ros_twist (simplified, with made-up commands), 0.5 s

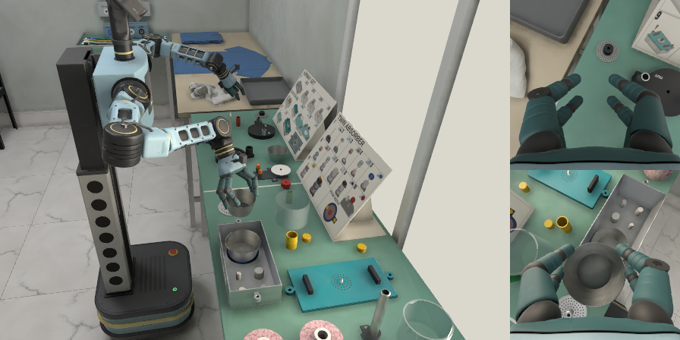R 385 -458 166, 29 -51 -81, -87 -50 0, 56, tips 19 -36 131, 19 36 131, -19 52 131, -19 -55 130. L 520 449 135, 52 24 -82, 41 -91 0, 37, tips 19 26 131, 19 -27 132, -19 -26 131, -19 27 132. Base. Camera 203 -1414 885, 19 82 -54, 98 -20 3

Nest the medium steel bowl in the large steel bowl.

right_twist: {linear: {x: 0.000, y: 0.000, z: 0.000}, angular: {x: 0.00, y: 0.00, z: 0.00}}
right_gripper: {position: 0.055}
right_thumb: {thumb_x: 0.000, thumb_y: 0.000, thumb_z: 0.000}
right_index: {index_x: 0.000, index_y: 0.000, index_z: 0.000}
right_middle: {middle_x: 0.000, middle_y: 0.000, middle_z: 0.000}
right_ring: {ring_x: 0.000, ring_y: 0.000, ring_z: 0.000}
left_twist: {linear: {x: 0.000, y: 0.000, z: 0.000}, angular: {x: 0.00, y: 0.00, z: 0.00}}
left_gripper: {position: 0.037}
left_thumb: {thumb_x: 0.000, thumb_y: 0.000, thumb_z: 0.000}
left_index: {index_x: 0.000, index_y: 0.000, index_z: 0.000}
left_middle: {middle_x: 0.000, middle_y: 0.000, middle_z: 0.000}
left_ring: {ring_x: 0.000, ring_y: 0.000, ring_z: 0.000}
cmd_vel: {linear: {x: -0.001, y: -0.141}, angular: {z: -0.004}}
